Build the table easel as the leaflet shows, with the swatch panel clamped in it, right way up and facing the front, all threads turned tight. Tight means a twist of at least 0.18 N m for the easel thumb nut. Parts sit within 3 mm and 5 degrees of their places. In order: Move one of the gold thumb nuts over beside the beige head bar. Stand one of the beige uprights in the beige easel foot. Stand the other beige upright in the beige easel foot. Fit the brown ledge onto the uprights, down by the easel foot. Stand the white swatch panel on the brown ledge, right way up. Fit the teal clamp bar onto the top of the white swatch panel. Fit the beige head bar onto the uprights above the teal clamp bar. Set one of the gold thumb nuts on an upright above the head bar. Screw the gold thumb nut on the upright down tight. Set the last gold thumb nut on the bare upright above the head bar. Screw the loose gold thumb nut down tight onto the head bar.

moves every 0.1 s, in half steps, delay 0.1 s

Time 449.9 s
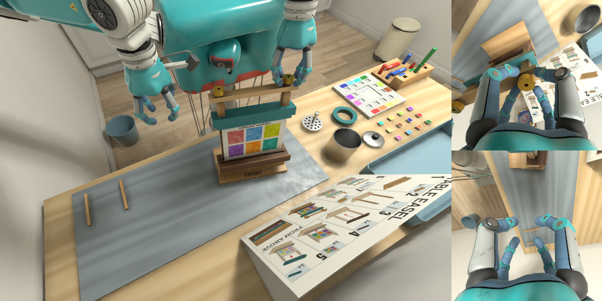C556 R464584336500600500446500416040t500473623i527500623m500527623r473500623e399536368 L538581356503598481586507551037t500525623i525500623m500474624r475500623e570513429

L499498503501506497500m500506500r505500500
L499498503501514497500t500496500i495500500m500506500
L499498503501528496500t500499500i498500499m500503499r502500499
L500498500502562489500t500493497i489500495m500511495r511500496
L500498500502594482500t500486493i479500489m500521488r521500489
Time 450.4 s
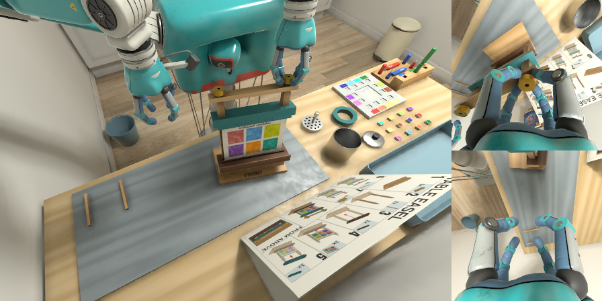C556 R464584336500600500446500416040t500473623i527500623m500527623r473500623e399536368 L538581356503598481592505540027t500521623i520500623m500480624r479500623e572514428

L501498502503608478500t500481489i472500483m500529482r528500483
L499496503503610478500t500485492i477500487m500524486r523500486e526516484
L499496503504612477500r523500487
L499496503503612478500i477500487
L501496502503612480500m500524486r523500486
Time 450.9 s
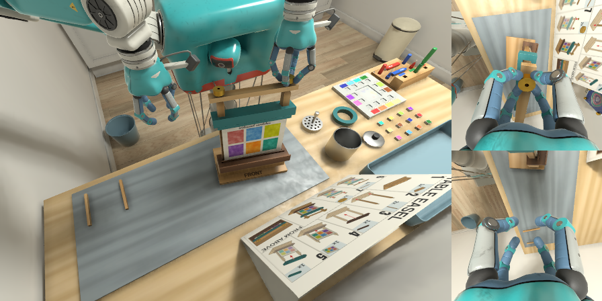C556 R464584336500600500446500416040t500473623i527500623m500527623r473500623e399536368 L538582356504598481584487448021t500517621i517500622m500482622r482500622e579518424

L499496503505612479500t500485492i477500486
L499496503504610477500e518520485
L499496503503610478500i476500486r524500486
L499496503503612478500i476500485m500525485r525500485
L501496502503612480500
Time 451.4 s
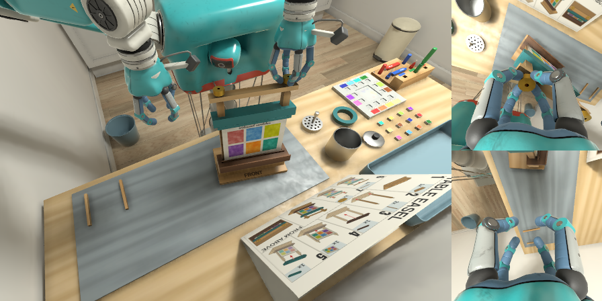C556 R463584336500600500446500416040t500473623i527500623m500527623r473500623e399536368 L538582356504598481495481402021t500517621i517500622m500482622r482500622e586525419

L501496502505612479500e514520486
L499496503504612477500r524500485
L499496503503612478500
L499496503503612478500
L501496502503612478500e510518488
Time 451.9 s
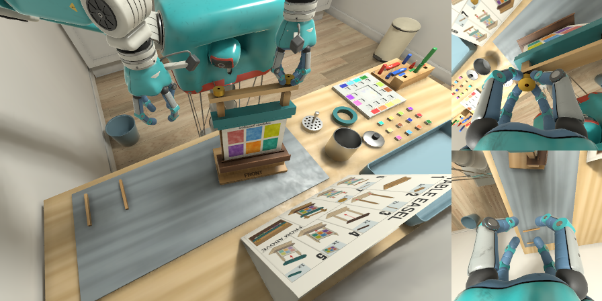C556 R464584336500600500446500416040t500473623i527500623m500527623r473500623e399536368 L538582356503598481410495456021t500517621i517500622m500483622r482500622e590531415

L499496503504612477500
L499496503504612477500
L501496502503610478500
L501496502503610480500e507516491
L501496502504612477500
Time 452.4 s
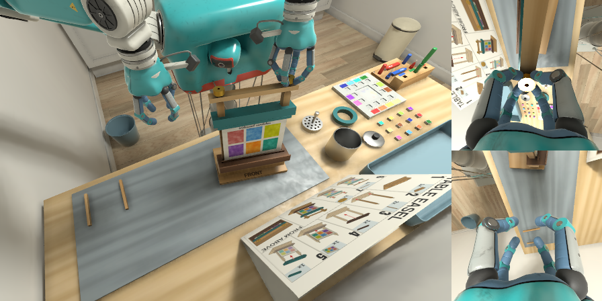C556 R464584336500600500446500416040t500473623i527500623m500527623r473500623e399536368 L538582356504598481418514555021t500517621i517500622m500483622r482500622e593537411

L501496502504612477500
L501496502504612477500
L501494502503612478500
L499494503503612478500e502512493
L499496504504612477500
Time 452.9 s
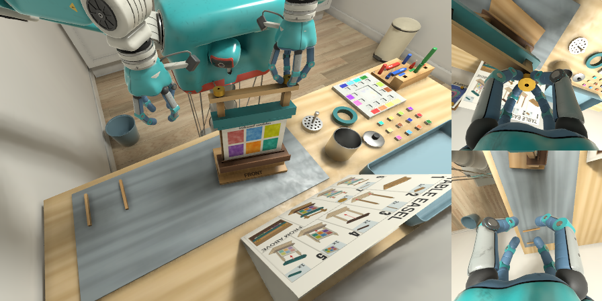C556 R464584336500600500446500416040t500473623i527500623m500527623r473500623e399536368 L538582356503598481510518598021t500517621i517500622m500483622r482500622e594542408

L499496504503604480500
L501494502502566487500
hold
hold
hold
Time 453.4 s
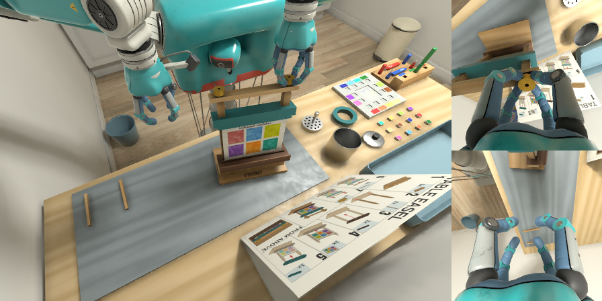C556 R464584336500600500446500416040t500473623i527500623m500527623r473500623e399536368 L538582356504598481573510568021t500517621i517500622m500482622r482500622e594544406

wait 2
L499494504500498500500t500492497i487500494m500513494r513500494
L499494504500494500500t500499500i499500500m500501500r501500500
L499494504499486503500t500501500i501500500m500499500r499500500
L499494503498472507500t500503500i502500500m500498500r498500500
L499494503497438514500t500503499i502500499m500498499r497500499e499486509
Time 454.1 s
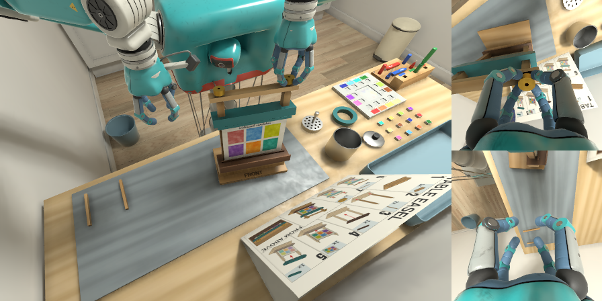C556 R464584336500600500446500416040t500473623i527500623m500527623r473500623e399536368 L538582356504598481569511571024t500518622i519500622m500481623r481500622e594544407

L499496503496406518500
L499498504497392520500m500498500r498500500
L499498503497388522500t500501501i503500501m500497501r498500501
L501498502496386523500t500501501r498500501e496478512
L501498502496386523500t500502501i503500501m500497501r498500501
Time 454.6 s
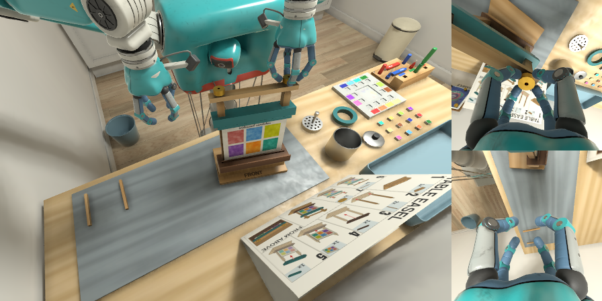C556 R464584336500600500446500416040t500473623i527500623m500527623r473500623e399536368 L538581356504598481493519598030t500521621i521500622m500478622r478500622e593540409

L499496503496386523500t500502501i503500501r498500501
L498498501496386523500t500503501
L498498501496386523500r498500500
L499498503496386523500m500499500e492478513
L501496504496386523500r499500500
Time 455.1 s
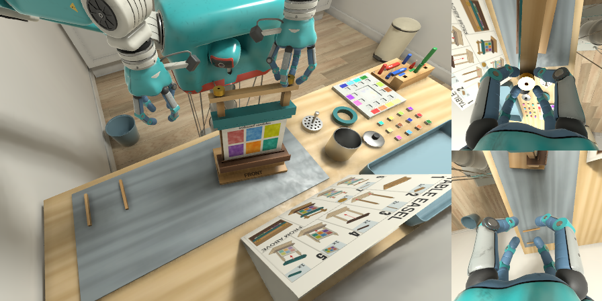C556 R464584336500600500446500416040t500473623i527500623m500527623r473500623e399536368 L538581356503598481408511539035t500525623i524500623m500476623r476500623e592535412

L499496503496386523500
L499498503496386523500e488478515
L498498501497386522500
L499498503496386523500
L501498502496386523500
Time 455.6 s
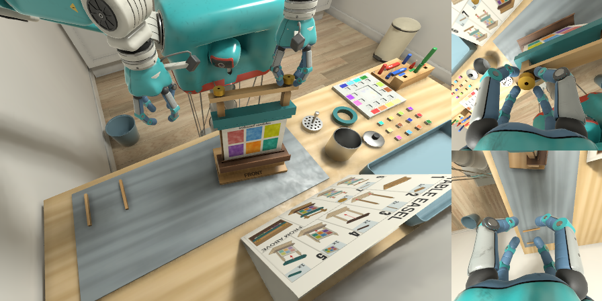C556 R464584336500600500446500416040t500473623i527500623m500527623r473500623e399536368 L538581356503598481422491438036t500525623i525500623m500475623r475500623e589529416

L501496502496388523500e483474519
L498496501496388523500
L499498503497386522500
L499498503497386522500
L501498502495386521500
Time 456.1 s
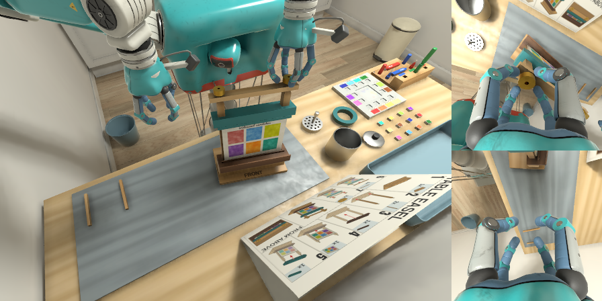C556 R463584336500600500446500416040t500473623i527500623m500527623r473500623e399536368 L538581356503598481518481404036t500525623i525500623m500475623r475500623e585523420

L499496503495386521500e471474521
L499496503497386522500
L498498501497386522500
L500500500496386523500
L501498502495386521500
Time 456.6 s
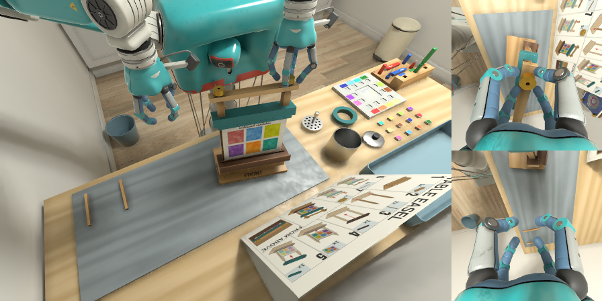C556 R464584336500600500446500416040t500473623i527500623m500527623r473500623e399536368 L538581356504598482595491471036t500525623i525500623m500475623r475500623e578517425

L499496503495388521500e459478521
L499496503497396520500
L501496502498434513500
L501498502499476504500
hold
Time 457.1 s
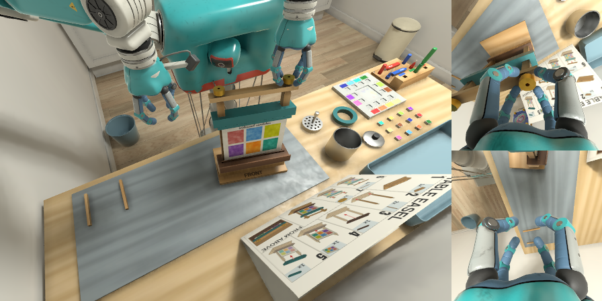C556 R463584336500600500446500416040t500473623i527500623m500527623r473500623e399536368 L538581357504598481581508558036t500525623i525500623m500475623r475500623e569513429

L498498501500500500500
Lt500496500i496500500m500504500r504500500
L501498502500502500500t500495500i495500500m500505500r505500500
L501498502499506498500t500495500i495500500m500505500r505500500
L499496503499514498500i498500500m500502500r503500500
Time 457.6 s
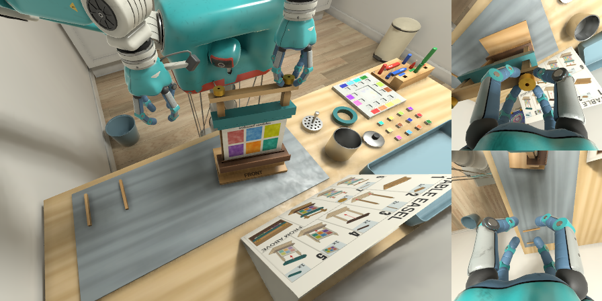C556 R464584336500600500446500416040t500473623i527500623m500527623r473500623e399536368 L538581356504598481580508560031t500522623i522500623m500477623r477500623e569513429

L499496503501528496500t500493497i490500496m500510496r510500496
L501498502502562489500t500488494i482500491m500518491r518500491
L500498500504596482500t500492497i489500495m500512495r512500495
L500498500504610477500t500493497i489500495m500512495r512500495
L499498503503614478500t500492496i488500494m500513494r513500494
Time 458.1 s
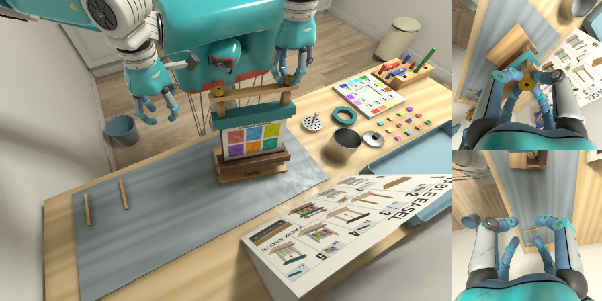C556 R464584336500600500446500416040t500473623i527500623m500527623r473500623e399536368 L538581356503598481598500518022t500517622i517500622m500482622r482500622e574515427

L499498503503614478500i489500495
L499498503504614477500m500512494r512500494e525520482
L498498501504614477500t500493497m500511495
L498498501503614478500
L501498502503614478500
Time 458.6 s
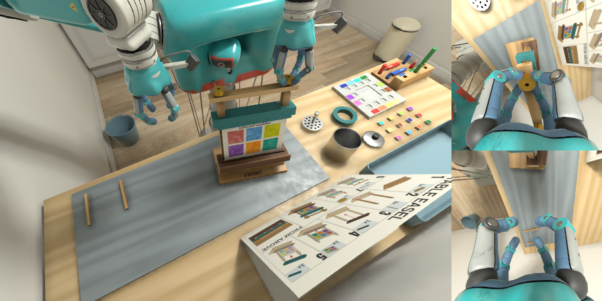C556 R464584336500600500446500416040t500473623i527500623m500527623r473500623e399536368 L538582356504598481562483423022t500517622i517500622m500482622r482500622e582521422

L501498502504614477500e518522485
L501498502504612477500
L501498502504612477500t500491496i487500494m500514494r514500494
L501498502504614477500
L501498502504614477500t500490495i486500493m500514493r515500493
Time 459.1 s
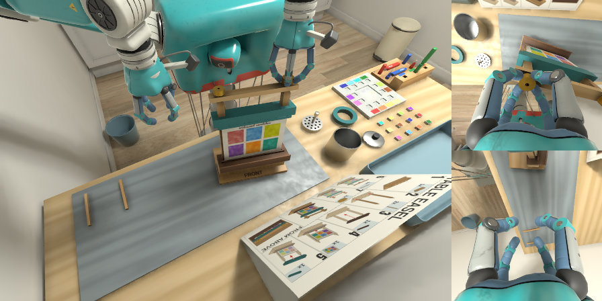C556 R463584336500600500446500416040t500473623i527500623m500527623r473500623e399536368 L538582356504598481460484410022t500518622i517500622m500483622r482500622e588527417

L501498502504614477500t500489495i485500493m500516492r517500492e512518487
L501498502504614477500t500489494i485500492
L501498502503614478500m500515492r516500492
L501498504505614479500
L501496504504614477500t500490495e509518490
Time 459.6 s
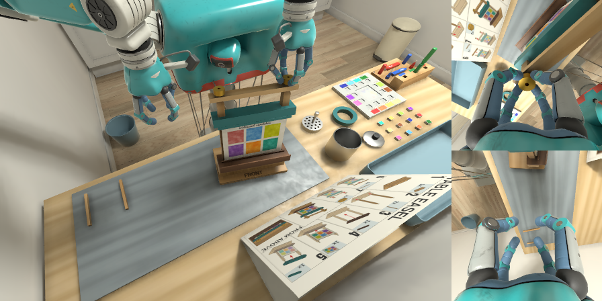C556 R463584336500600500446500416040t500473623i527500623m500527623r473500623e399536368 L538582356504598481400502492021t500517622i517500622m500483622r482500622e591533413

L503496501504614477500
L501496504504614477500t500489495i484501492m500516492r516501492
L503496503503614478500
L503496501503614478500e506514494
L501496502504614477500
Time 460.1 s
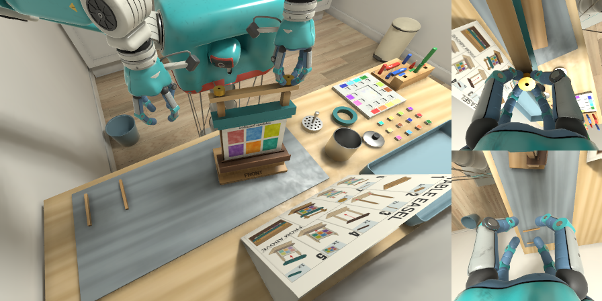C556 R463584336500600500446500416040t500473623i527500623m500527623r473500623e399536368 L538582356503598481447518583021t500517622i517500622m500483622r482500622e593539410

L501496502504614477500
L501496502503614478500t500490495i485501492m500515492r515501492
L501496502503614478500i486501492r515501493
L499496503503606478500i486501493m500514493r514501493e500510494
L499496503501566485500i486501493r514501493
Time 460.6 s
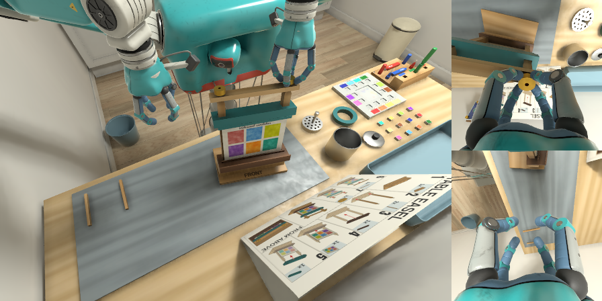C556 R464584336500600500446500416040t500473623i527500623m500527623r473500623e399536368 L538582356503598481549515586021t500517622i517500622m500483622r482500622e594544407

L499496503500524494500i486501493r514501493
Li486501493r515501493
hold
Lt500493497i489501495m500511495r511501495
L499496503501498502500t500498499i496500499m500504499r504500499
L499496503501494502500t500501500i501500500m500499500r499500500
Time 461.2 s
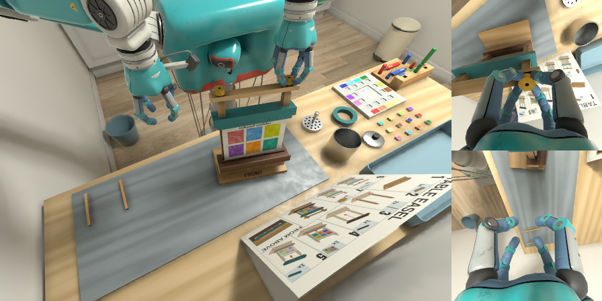C556 R464584336500600500446500416040t500473623i527500623m500527623r473500623e399536368 L538582356504598481573510568021t500517622i517500622m500483622r482500622e594544407

L501494502499486503500t500502500i502500500m500498500r498500500
L499494503498472505500t500503500i503500500m500497500r497500500
L499496504498438511500t500503500i503500500m500497500r497500500
L499496504498406518500t500503500
L499496503496390523500t500501500
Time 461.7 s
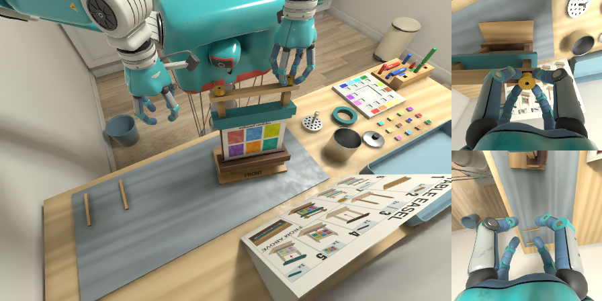C556 R464584336500600500446500416040t500473623i527500623m500527623r473500623e399536368 L538581356504598481552514584028t500521622i520500622m500479623r478500623e594543407

L498498501496386523500t500501500i502500500m500498500r499500500e498482511
L501498502496386523500t500502500i503500500m500498500r498500500
L501496502496386523500m500498500
L501498502496386523500m500498500e494478513
L499498503496386523500i502500500r499500500
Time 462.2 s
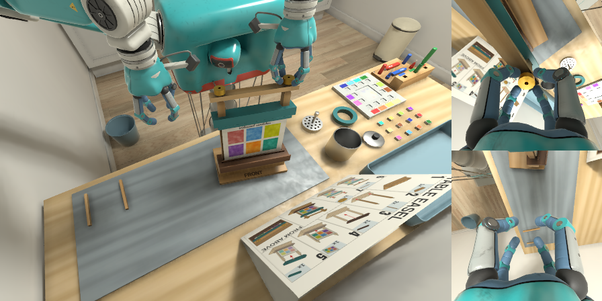C556 R464584336500600500446500416040t500473623i527500623m500527623r473500623e399536368 L538581356504598481451518585034t500524622i523500622m500476623r476500623e593539410

L499496503496386523500
L499498503496388523500
L501498502496388523500
L499498503496386523500e488476515
L499496503496386523500
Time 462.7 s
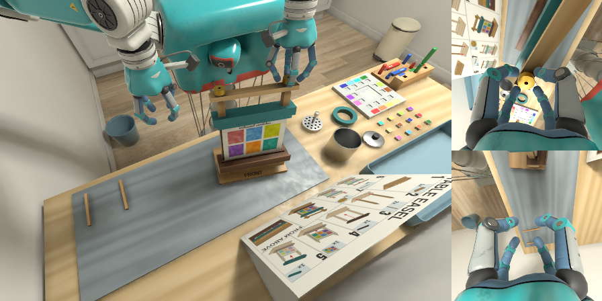C556 R464584336500600500446500416040t500473623i527500623m500527623r473500623e399536368 L538581356503598481400503497036t500524622i525500622m500475623r475500623e592533413

L498496501496386523500
L500498500496386523500
L499498503497386522500e483476517
L499498503497386522500
L499496503496386523500
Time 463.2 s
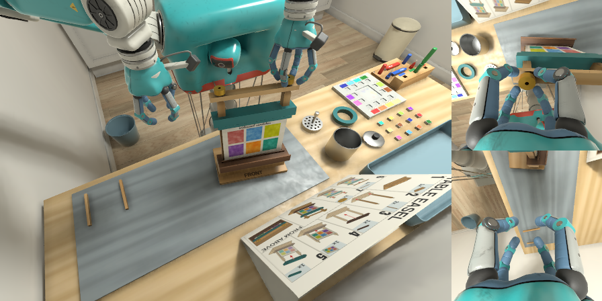C556 R464584336500600500446500416040t500473623i527500623m500527623r473500623e399536368 L538581356503598481455485412036t500524622i525500622m500475623r475500623e588527417

L499498503496386523500
L501498502495388521500e477474519
L498498501497388520500
L499496503496386523500
L501498502496386523500
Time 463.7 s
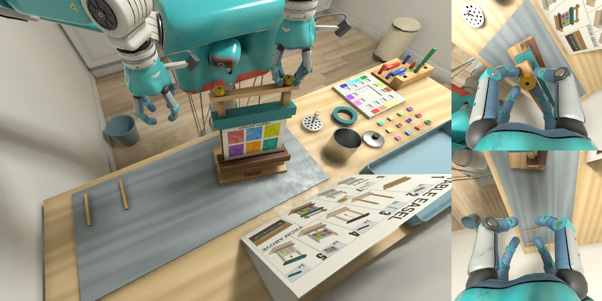C556 R464584336500600500446500416040t500473623i527500623m500527623r473500623e399536368 L538581356504598481557483420036t500524622i525500622m500475623r475500623e582521422

L501498502496386523500
L498498501497386522500e464478519
L499496503497386522500
L499496503495386521500
L501498502497394520500
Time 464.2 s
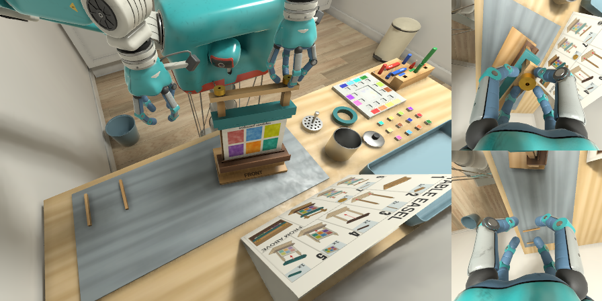C556 R463584336500600500446500416040t500473623i527500623m500527623r473500623e399536368 L538581356503598481599499513036t500524622i525500622m500475623r475500623e574515427

L500498500498434513500
hold
hold
L499498503500500500500
hold
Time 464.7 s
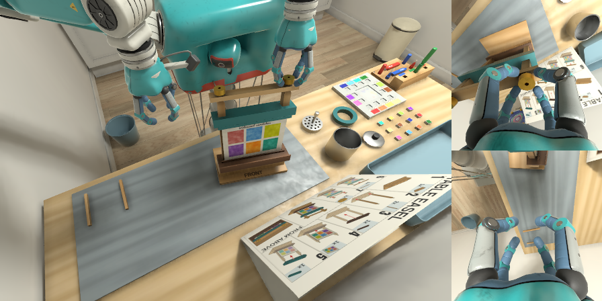C556 R464584336500600500446500416040t500473623i527500623m500527623r473500623e399536368 L538581356503598481580509560036t500524622i525500622m500475623r475500623e570513429

hold
L501496502499502498500t500497500i497500500m500503500r504500500
L501496502499506498500m500504500
L499498503499514498500t500497500i497500500m500504500r505500500
L499498503501528496500t500497500i496500500m500504500r504500500
L501498502502562489500t500497501m500504500r503500500
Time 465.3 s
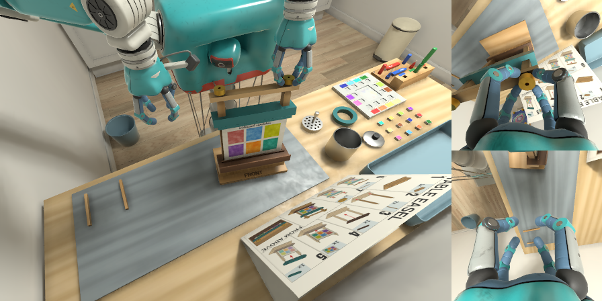C556 R464584336500600500446500416040t500473623i527500623m500527623r473500623e399536368 L538581356503598481583508556030t500522622i523500623m500478623r479500623e570513429

L500498500504596482500i496500501
L498498501504610477500t500499499i497500499m500504498r505500498
L499498503503612478500t500494496i490500495m500512494r513500494
L499498503503614478500t500491495i487500493m500515493r516500492
L501496502504614477500m500513494
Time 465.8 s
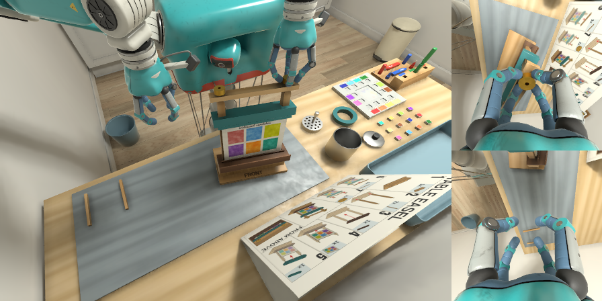C556 R464584336500600500446500416040t500473623i527500623m500527623r473500623e399536368 L538582356503598481597492476023t500519622i518500622m500482622r482500622e578517425

L501496502504614477500t500491496i487500494m500513494r515500493e522520484
L501496502503614478500i487500493m500514493r516500492
L499496503503614478500
L501496502504614477500
L501496502504614477500
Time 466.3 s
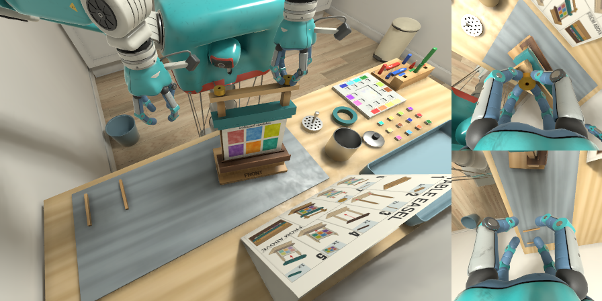C556 R464584336500600500446500416040t500473623i527500623m500527623r473500623e399536368 L538582356503598481523481405021t500518622i517500621m500483622r483500622e585524420

L499496503503614478500e514518486
L499496503503614478500
L499496503504614477500
L498496501504614477500
L498496501503614478500
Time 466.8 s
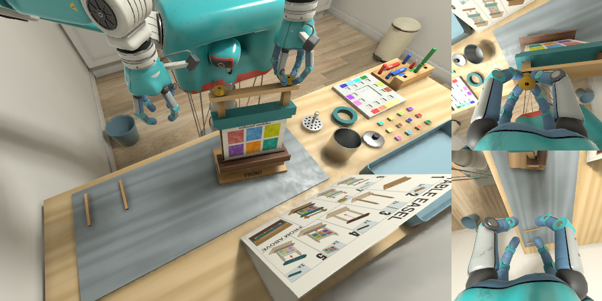C556 R464584336500600500446500416040t500473623i527500623m500527623r473500623e399536368 L538582356504598481425490434021t500518622i517500621m500483622r483500622e590530415

L499496503503614478500e509518488
L501496502504614477500
L501496502504614477500
L501496502504614477500i488501494m500513493r515501492
L499496503503612478500e505514492
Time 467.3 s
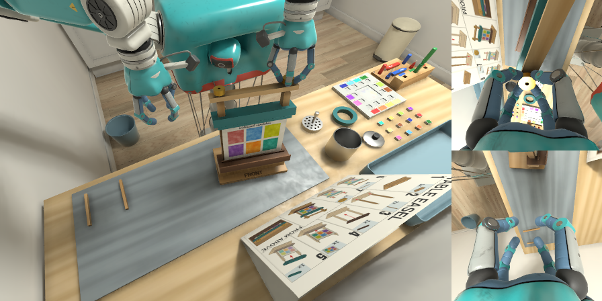C556 R463584336500600500446500416040t500473623i527500623m500527623r473500623e399536368 L538582356503598481406510534021t500518622i517500621m500484622r483500622e592536411

L499496503503612478500
L499496504504614477500
L501496502504614477500
L501496502503614478500
L501496504503614478500e501512491
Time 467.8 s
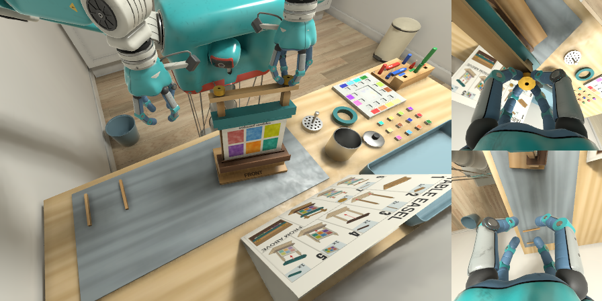C556 R464584336500600500446500416040t500473623i527500623m500527623r473500623e399536368 L538582356503598481486519597021t500518622i518500621m500484621r483500622e594541408

L501496504504614475500i487501494r515501492
L501494502504606477500i486501493m501515493r516501492
L501494502502568487500t500489494i483501491m501517490r518501489
Lt500487493i481501489m501519489r521501488
L501494504500504500500i480501489m501520488r522501487
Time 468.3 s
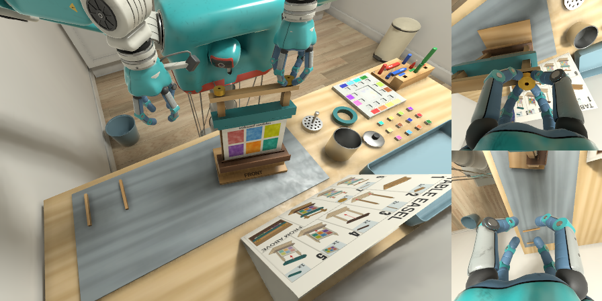C556 R464584336500600500446500416040t500473623i527500623m500527623r473500623e399536368 L538582356504598481572511569021t500518622i517500621m500483622r483500622e594545406

Lt500487493i480501489m501521488r522501487
Li480501488m501521487r522501486
Lt500490495i484501492m501517491r517501491
L499494504500496500500t500496499i494500498m500506498r506500498
L499494504500492500500t500501500i501500500m500499500r499500500
L499494504499486503500t500502500i502500500m500498500r498500500
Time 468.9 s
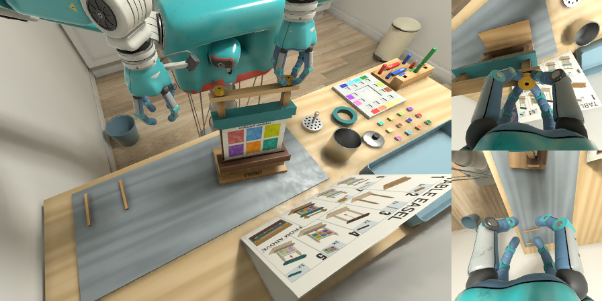C556 R464584336500600500446500416040t500473623i527500623m500527623r473500623e399536368 L538582356503598481573510568021t500518622i518500622m500483622r483500622e594545406

L501494504498472505500t500503499i503500499m500497499r497500499
L499494504498438513500
L499496503497404520500i502500500e497482510
L499498503496388523500m500499500r499500500
L499496503496386523500
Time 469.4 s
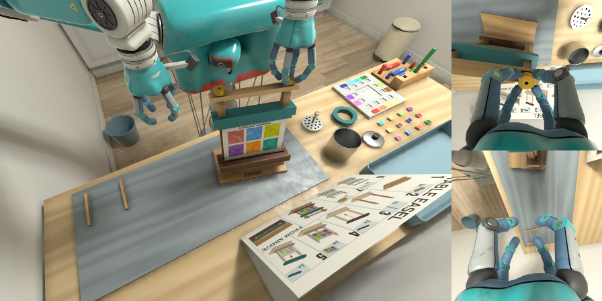C556 R464584336500600500446500416040t500473623i527500623m500527623r473500623e399536368 L538581356503598481534517593028t500521621i521500621m500479621r480500622e594542408

L501498502497386522500t500502501i501500501m500498501r497500501
L501498502496386523500i502500501m500497501r496500501e494478513
L498498501496384523500t500503501i503500501m500497501
L499496503496384523500t500502501m500497501
L499496503496386523500t500502501r498500501
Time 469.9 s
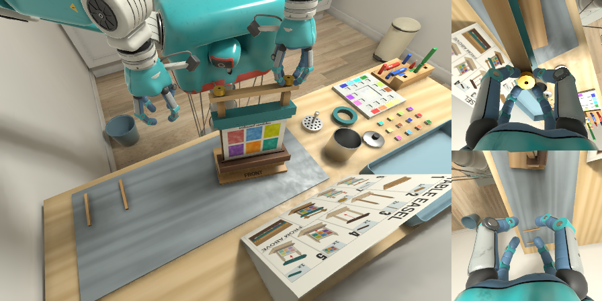C556 R464584336500600500446500416040t500473623i527500623m500527623r473500623e399536368 L538581356504598481432516572032t500523622i523500622m500477622r477500622e593537411

L499498503496386523500e492478513
L499498503496386523500
L499496503496386523500
L501498502496384523500
L500498500496384523500e486476516
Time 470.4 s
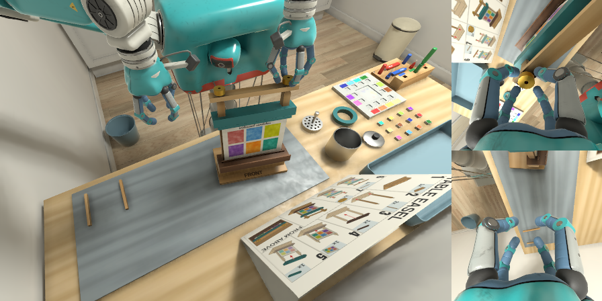C556 R464584336500600500446500416040t500473623i527500623m500527623r473500623e399536368 L538581357503598481403498474036t500525623i524500623m500475623r475500623e591532414

L499498503496386523500
L497496503496386523500
L499496503496386523500
L500498500496386523500e481476518
L501498502497384522500
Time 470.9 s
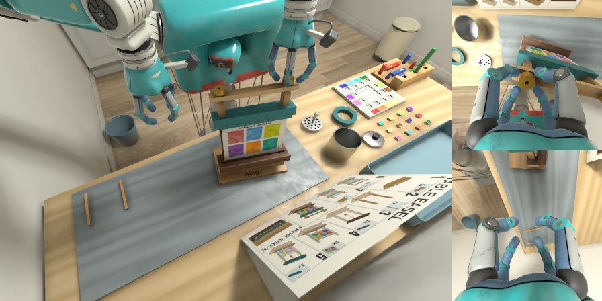C556 R464584336500600500446500416040t500473623i527500623m500527623r473500623e399536368 L538581356503598481478482404036t500525623i524500623m500475623r475500623e587526418

L499496503497384522500
L499496503496386523500
L501498502496386523500
L499498503496386523500e469474520
L498498501495386521500
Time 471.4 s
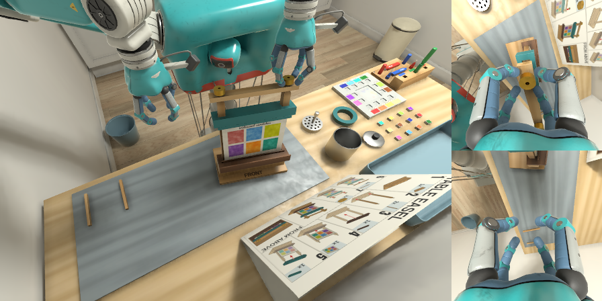C556 R464584336500600500446500416040t500473623i527500623m500527623r473500623e399536368 L538581356503598481577486437036t500525623i524500623m500475623r475500623e582520423

L499496503497384520500
L501498502497384522500
L500498500496386523500
L498498501495394521500
L499496503497432514500
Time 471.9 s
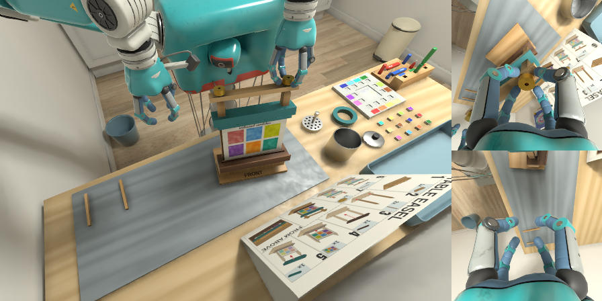C556 R464584336500600500446500416040t500473623i527500623m500527623r473500623e399536368 L538581356504598481592504539036t500525623i524500623m500475623r475500623e573514428

hold
hold
hold
Lt500496500i497500500m500504500r504500500
L499498503501506497500t500491500i492500500m500508500r509500500
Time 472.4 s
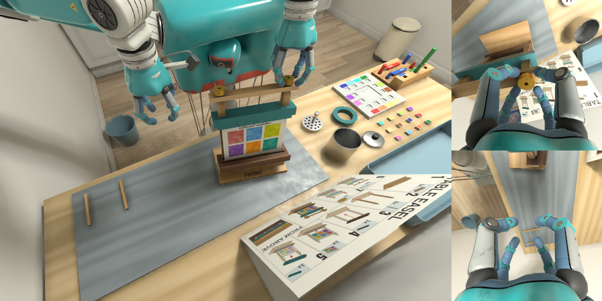C556 R464584336500600500446500416040t500473623i527500623m500527623r473500623e399536368 L538581356503598481576510564036t500525623i524500623m500475623r475500623e570513429

L499498503501516496500t500493498i491500497m500510497r511500496
L498498501501528496500t500498500i498500500m500502500r503500500
L501498502502560489500t500498500i497500501
L501496502504592482500t500493498i491500497m500510496r511500496
L498498501503606480500t500483491i477500487m500525486r525500486
